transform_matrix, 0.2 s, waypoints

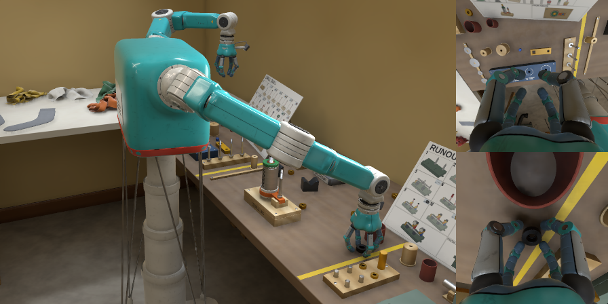R 491 -499 12, 1 1 -100, -20 -98 -1, 41, tips 0 -27 124, 27 0 123, 0 27 123, -27 0 123. L 351 396 327, 0 1 -100, 72 -69 0, 32, tips 0 23 124, 23 0 123, 0 -23 123, -22 0 123. Base. Camera -242 -1478 771, 29 88 -38, 95 -30 3
right matrix: 0.980 -0.201 0.007 0.491 -0.201 -0.980 0.009 -0.499 0.005 -0.010 -1.000 0.012; gripper: 0.041; thumb: 0.000 -0.027 0.124; index: 0.027 0.000 0.123; middle: 0.000 0.027 0.123; ring: -0.027 0.000 0.123
left matrix: 0.694 0.720 0.005 0.351 0.720 -0.694 0.010 0.396 0.010 -0.003 -1.000 0.327; gripper: 0.032; thumb: 0.000 0.023 0.124; index: 0.023 0.000 0.123; middle: 0.000 -0.023 0.123; ring: -0.022 0.000 0.123
base: 0.000 0.000 0.000

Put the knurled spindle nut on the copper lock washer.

right matrix: 0.980 -0.201 0.005 0.491 -0.201 -0.979 0.010 -0.499 0.002 -0.011 -1.000 0.010; thumb: 0.000 -0.027 0.123; middle: 0.000 0.027 0.124
left matrix: 0.694 0.720 0.004 0.352 0.720 -0.694 0.010 0.395 0.010 -0.004 -1.000 0.327; gripper: 0.033; index: 0.023 0.000 0.124; middle: 0.000 -0.024 0.123; ring: -0.023 0.000 0.124
